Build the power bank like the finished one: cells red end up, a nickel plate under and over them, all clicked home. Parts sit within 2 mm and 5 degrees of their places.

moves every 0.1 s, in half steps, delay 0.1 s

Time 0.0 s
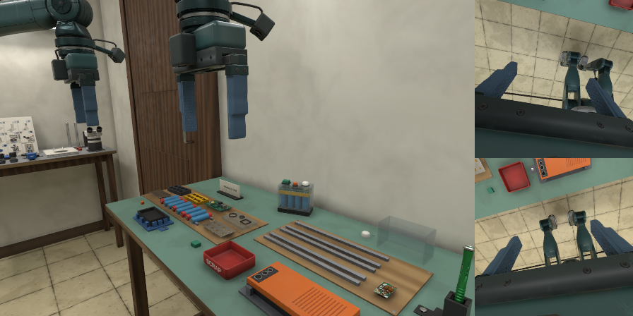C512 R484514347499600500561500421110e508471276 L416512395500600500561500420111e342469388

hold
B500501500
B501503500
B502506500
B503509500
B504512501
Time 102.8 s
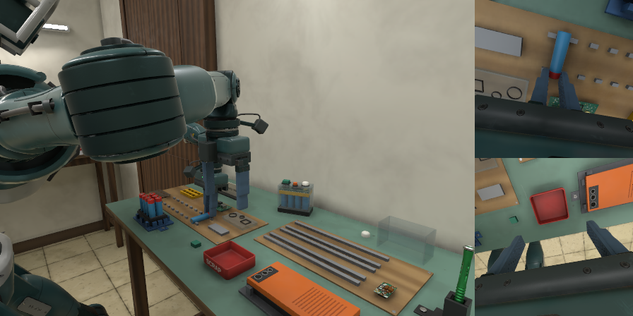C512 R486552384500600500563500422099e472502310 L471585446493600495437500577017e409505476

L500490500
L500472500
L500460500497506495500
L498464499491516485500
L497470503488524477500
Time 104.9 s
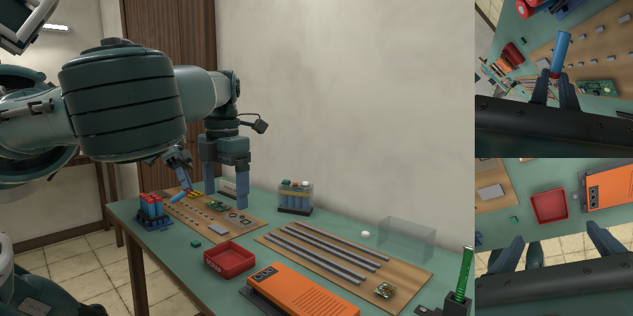C512 R486552384500600500563501422099e472502310 L454566450538572442529551581017e368513517

L472496506487528474500
L472496506487528474500
L474498507486526476500
L474496507486526476500
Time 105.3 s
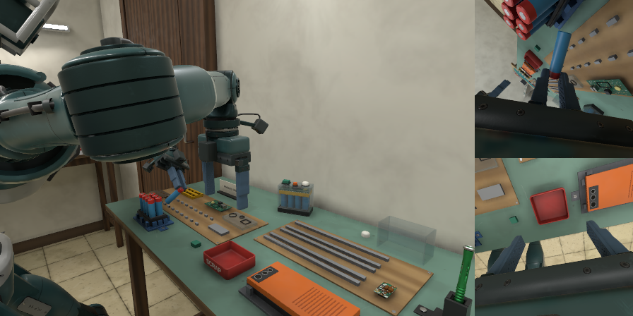C512 R486552384500600500563501422099e472502310 L448565452537558428554550568017e359524519

L474496507486528476500
L472496506487528474500
L472496506487526474500
L472496506486526476500
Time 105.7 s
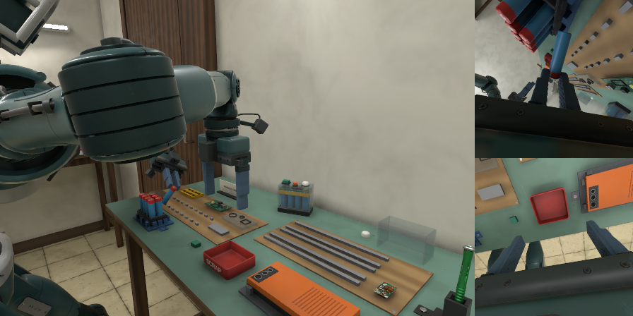C512 R486552384500600500563500422099e472502310 L443564453531544416574545550017e353533518

L472494506486526476500
L472494506486528476500
L474496507487528474500
L475496506487526474500
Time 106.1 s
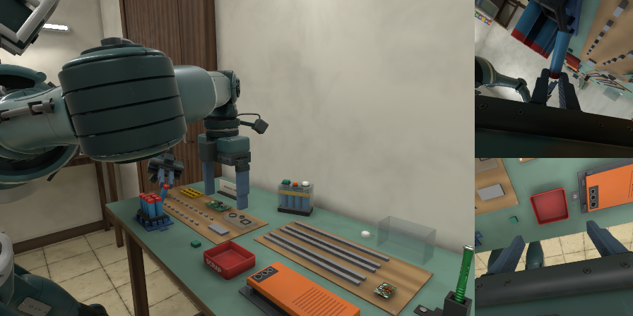C512 R486552384500600500563500422099e472502310 L436563455518528406591532527017e352541515

L473494504486526476500
L473494504486526476500
L473494504486528476500
L472494506486528476500
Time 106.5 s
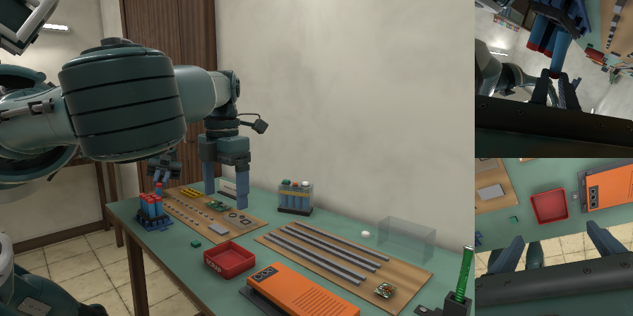C512 R486552384500600500563500422099e472502310 L431562456506518402598518509017e353544513

L472494506487526474500
L479496504489520481500
L490498502495510491500
hold
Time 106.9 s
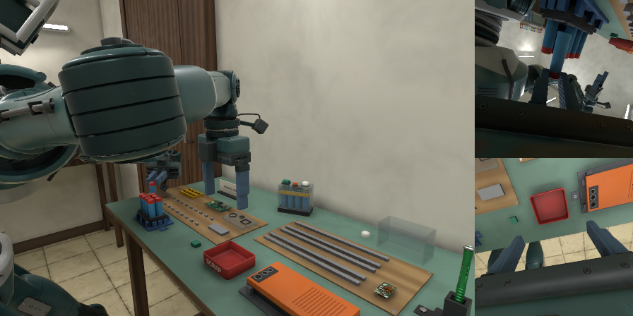C512 R486552384500600500563500422099e472502310 L426560458490509401599501490017e356546511

hold
L499504482
L496508466
L497510472e500502500
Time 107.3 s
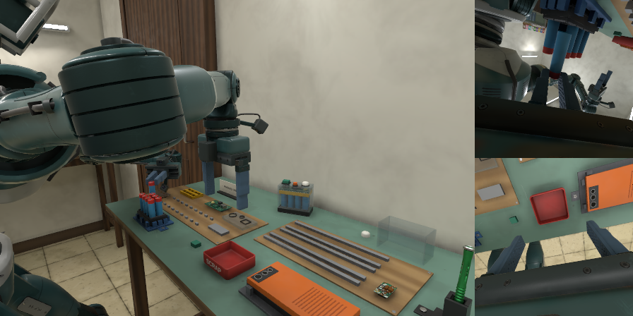C512 R486552384500600500563500422099e472502310 L425561457489509401599500489017e357547511

L499508489
L500512497
L498516499
L500518500
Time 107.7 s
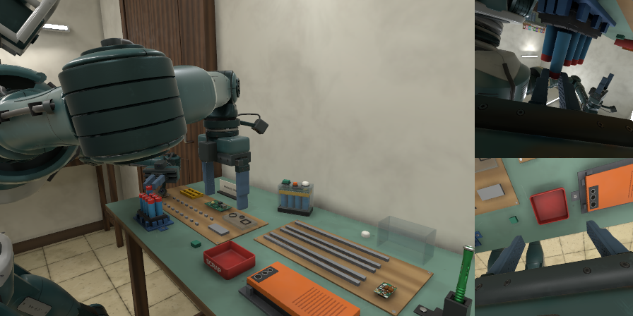C512 R486552384500600500563500422099e472502310 L425563453489509401599500489017e356547510

L500518500
L500514500
L500508500
hold
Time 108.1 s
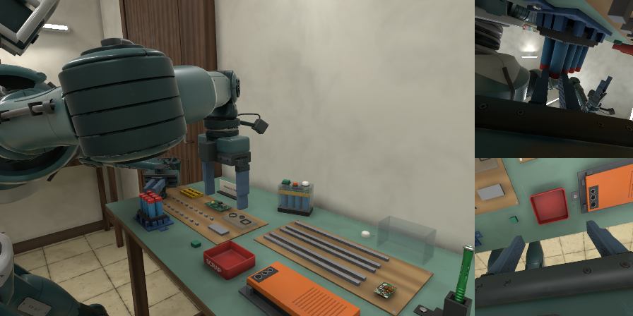C512 R486552384500600500563500422099e472502310 L425567453489509401599500489017e357549509

hold
hold
L500500500500502500510
L500500500500502500504
L501490498500500500500
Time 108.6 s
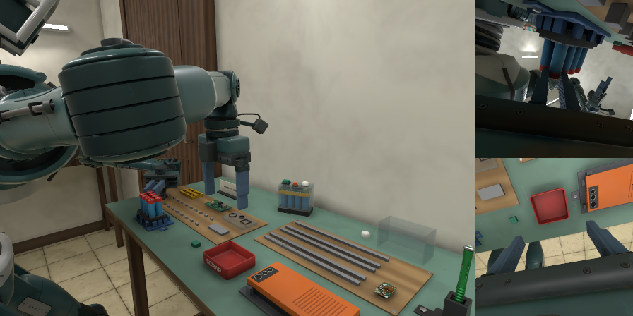C512 R486552384500600500563500422099e472502310 L425567453489509401599500489018e357549509

L500474500
L503464505505502497500
L510466510518508491500
L517478517527512486540
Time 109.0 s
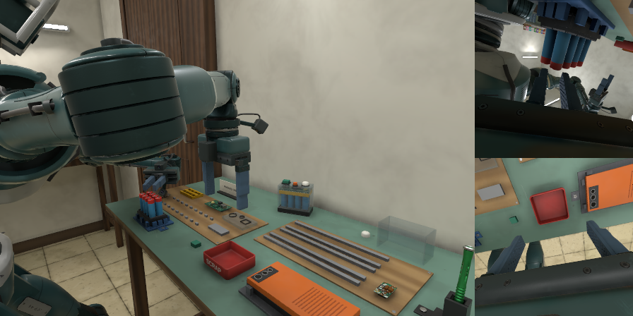C512 R486552384500600500563500422099e472502310 L425562453488510401599500488021e357547510

L522496523528514484540
L524510527528516484540
L524516527531516484540
L526516526531514484540
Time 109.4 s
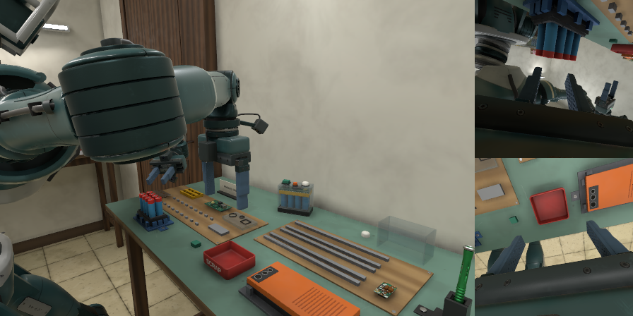C512 R486552384500600500563500422099e472502310 L429561458481531407597492477044e365540511

L526516526531514484540
L524514527531514484540
L524514527529514483532
L524516527529514483500
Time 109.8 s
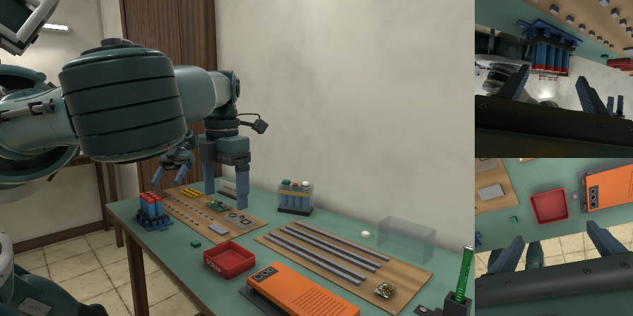C512 R486552384500600500563500422099e472502310 L436564464477557421592487463084e374533510

L526516528531514484500
L526514528531514484500
L524514527531516484500
L524514527531516484500
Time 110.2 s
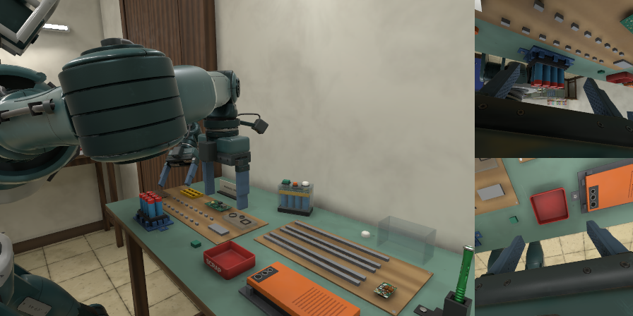C512 R486552384500600500563500422099e472502310 L440567469477573436587485452103e378528509

L526516526531514484500
L527516527529514483500
L524516527529514483500
L524514527531514484500
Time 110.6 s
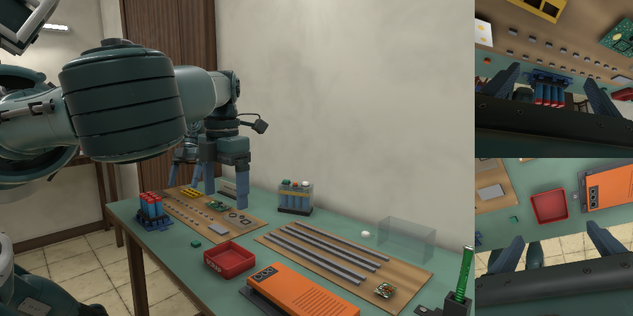C512 R486552384500600500563500422099e472502310 L447571476482589459578487438103e382523508

L524514527531514484500
L526514526529514483500
L524520524529514483500
L519524521531514484500
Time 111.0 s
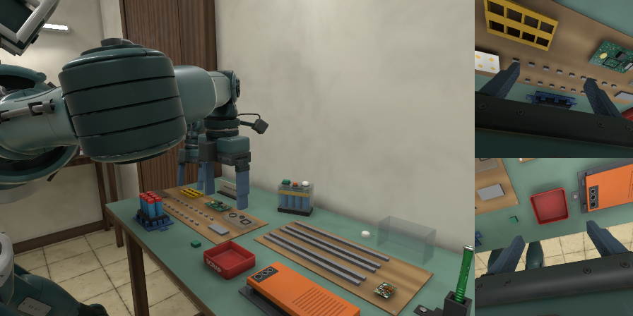C512 R486552384500600500563500422099e472502310 L451574481489597478571492430103e383521508

L511530512531514484500
L506526505523512488500
L502514501
L500504500501500498500
